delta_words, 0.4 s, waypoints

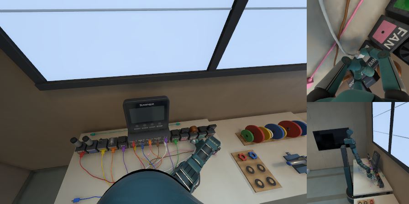R 333 813 343, -7 77 64, -7 -64 76, 25, tips 0 29 107, 14 8 150, -14 8 150. Base. Head -8 45. Camera 849, 0 71 70, 100 0 0

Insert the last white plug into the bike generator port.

R left 3 down 1 away 24 tipnear 1 tipleft 3 close 15t500500499i481488487m521488486 B500500500
